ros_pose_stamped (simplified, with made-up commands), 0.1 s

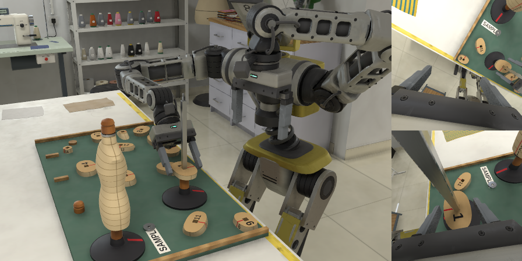R 421 37 102, 20 72 -67, 96 -27 0, 73. L 419 274 287, 0 0 -100, 0 -100 0, 110. Base. Camera 1074 810 613, -62 -69 -38, -74 67 0
right_pose: {position: {x: 0.4206, y: 0.0369, z: 0.1018}, orientation: {x: -0.728, y: -0.552, z: -0.326, w: 0.244}}
right_gripper: {position: 0.0729}
left_pose: {position: {x: 0.4188, y: 0.2744, z: 0.2874}, orientation: {x: -1.000, y: -0.001, z: 0.000, w: 0.000}}
left_gripper: {position: 0.1100}
base: {forward: 0.0000, left: 0.0000, turn_left: 0.000}

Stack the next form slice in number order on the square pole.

right_pose: {position: {x: 0.4200, y: 0.0348, z: 0.1029}, orientation: {x: -0.728, y: -0.552, z: -0.325, w: 0.245}}
left_pose: {position: {x: 0.4191, y: 0.2746, z: 0.2875}, orientation: {x: -1.000, y: -0.001, z: 0.000, w: 0.000}}
